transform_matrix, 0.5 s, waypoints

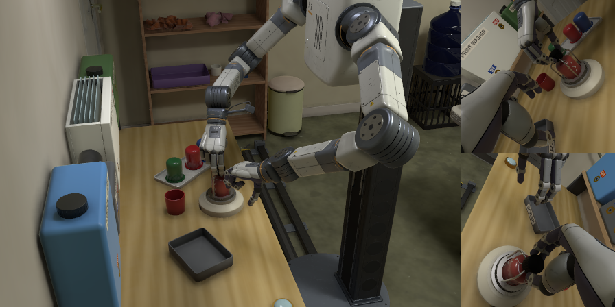R 424 14 900, 0 -1 -100, 34 94 0, 24, tips 15 25 124, 24 65 126, 6 63 125, -10 40 61, -21 40 55. L 392 178 915, 28 -17 -95, -52 80 -29, 67, tips 15 -6 124, 24 -88 125, 6 -87 126, -10 -40 66, -22 -39 60. Base. Camera 649 1356 1754, -17 -85 -51, -98 20 -2
right matrix: -0.940 0.341 0.000 0.424 0.341 0.940 -0.005 0.014 -0.002 -0.005 -1.000 0.900; gripper: 0.024; thumb: 0.015 0.025 0.124; index: 0.024 0.065 0.126; middle: 0.006 0.063 0.125; ring: -0.010 0.040 0.061; little: -0.021 0.040 0.055
left matrix: -0.807 -0.522 0.277 0.392 -0.575 0.801 -0.168 0.178 -0.134 -0.294 -0.946 0.915; gripper: 0.067; thumb: 0.015 -0.006 0.124; index: 0.024 -0.088 0.125; middle: 0.006 -0.087 0.126; ring: -0.010 -0.040 0.066; little: -0.022 -0.039 0.060
base: 0.000 0.000 0.000

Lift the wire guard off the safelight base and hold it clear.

right matrix: -0.781 -0.625 -0.003 0.421 -0.625 0.781 -0.006 0.013 0.006 -0.003 -1.000 0.899; gripper: 0.010; thumb: 0.016 0.040 0.120; index: 0.022 0.054 0.123; middle: 0.006 0.054 0.122; ring: -0.010 0.041 0.057; little: -0.021 0.041 0.053
left matrix: -0.807 -0.522 0.277 0.392 -0.575 0.801 -0.168 0.178 -0.134 -0.295 -0.946 0.915; middle: 0.006 -0.089 0.125; little: -0.021 -0.039 0.060
